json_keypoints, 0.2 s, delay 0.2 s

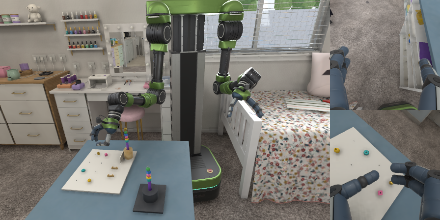R 486 -593 827, 16 -70 -70, -82 -49 30, 19, tips 0 -18 130, 12 17 131, -12 17 130. L 509 141 920, 75 -13 -64, -18 -98 0, 126, tips 0 75 145, 12 -74 147, -12 -74 147. Camera 1308 -350 1333, -91 11 -40, 13 99 -3
{"right": {"points": [466.7, -508.8, 910.5, 502.2, -583.2, 821.2, 470.8, -602.2, 832.9], "thumb": [0.0, -18.4, 129.8], "index": [11.5, 17.2, 130.6], "middle": [-11.5, 17.2, 130.2]}, "left": {"points": [418.6, 157.3, 996.7, 496.3, 69.3, 919.6, 522.0, 213.1, 919.6], "thumb": [0.0, 75.2, 145.4], "index": [11.5, -74.1, 146.5], "middle": [-11.5, -74.1, 146.5]}}

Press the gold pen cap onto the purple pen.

{"right": {"points": [436.4, -525.3, 851.3, 463.6, -601.7, 760.7, 430.0, -617.1, 771.9], "thumb": [0.0, -18.2, 129.7], "index": [11.5, 16.9, 130.4], "middle": [-11.5, 17.5, 130.4]}, "left": {"points": [418.6, 157.2, 996.7, 496.3, 69.2, 919.5, 522.0, 213.0, 919.7]}}
